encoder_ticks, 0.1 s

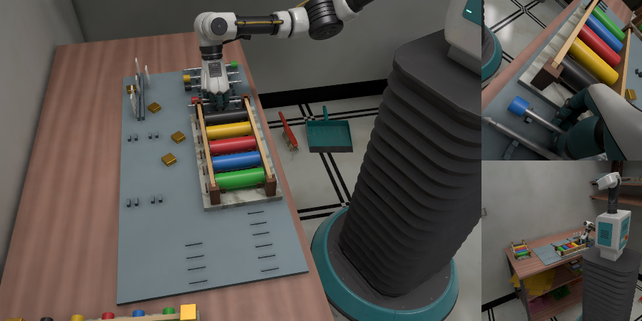R joints 26 36 70 59 -94 -79, 451 -443 853, -6 -16 -98, 34 93 -17, 4, tips 14 37 124, 23 56 125, 6 56 125, -10 41 57, -21 40 52. Torso joints 408. Base. Camera 873 416 1621, -34 -59 -73, -86 50 -1
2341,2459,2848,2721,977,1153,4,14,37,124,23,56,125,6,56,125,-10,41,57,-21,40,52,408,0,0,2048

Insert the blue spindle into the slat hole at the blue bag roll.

2337,2474,2888,2739,957,1184,0,17,52,119,22,48,123,5,51,123,-11,42,56,-21,40,52,408,0,0,2048
